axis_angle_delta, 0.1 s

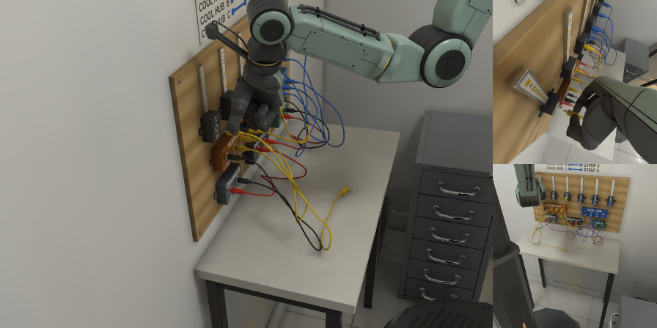R 434 434 283, 12 51 -85, 30 -83 -46, 0, tips 23 44 128, 25 68 130, 8 55 75, -14 52 66. Base. Camera -223 1052 780, 61 -59 -53, -72 -69 -6

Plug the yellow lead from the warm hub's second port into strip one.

position: 0.0 0.0 0.0; thumb: 0.1 0.7 -0.3; index: 0.1 -0.9 -0.6; middle: 0.0 0.0 0.0; ring: 0.0 0.0 0.0
base: 0.0 0.0 0.0
